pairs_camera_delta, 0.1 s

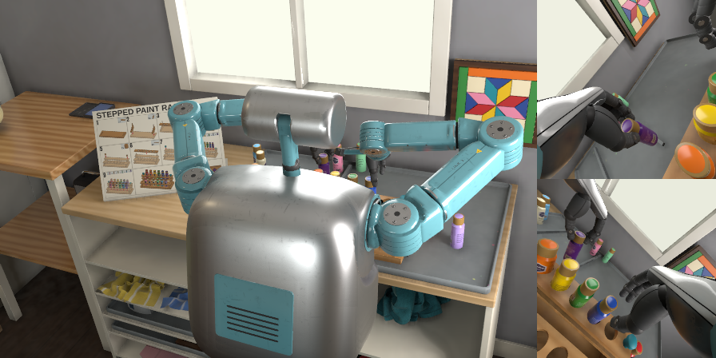R 292 -9 1629, 12 78 61, 33 -61 72, 39, tips 15 19 125, 25 73 126, 7 73 125. L 161 -63 1780, 12 85 51, -71 43 -55, 21, tips 15 -28 124, 24 -64 126, 6 -65 125. Base. Camera 1082, -10 -84 -53

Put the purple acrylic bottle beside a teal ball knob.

R: position x=+44 y=+10 z=-9 rotation rx=-3.0 ry=-6.3 rz=-3.8 grip=+1 thumb thumb_x=+0 thumb_y=+0 thumb_z=+0 index index_x=-1 index_y=+1 index_z=-1 middle middle_x=+0 middle_y=+1 middle_z=+0 | L: position x=+42 y=-8 z=-37 rotation rx=-0.5 ry=+0.6 rz=-0.9 grip=-15 thumb thumb_x=+1 thumb_y=-11 thumb_z=-3 index index_x=-1 index_y=+7 index_z=-2 middle middle_x=+0 middle_y=+4 middle_z=-2 | base forward=+0 left=+0 turn_left=+0.0
